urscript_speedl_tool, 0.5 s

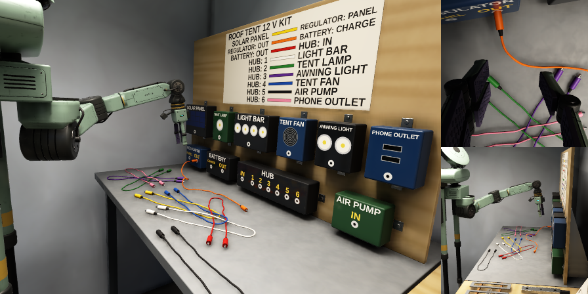R -171 186 1253, 15 99 8, 43 1 -90, 54. Base. Camera 350, 1 16 99, 100 -5 0

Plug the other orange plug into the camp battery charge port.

speedl(in_tool([-0.046, 0.231, 0.042, -0.13, -0.02, 0.82]), a=5)
rq_move(141)
set_base([0.000, 0.000, 0.000])
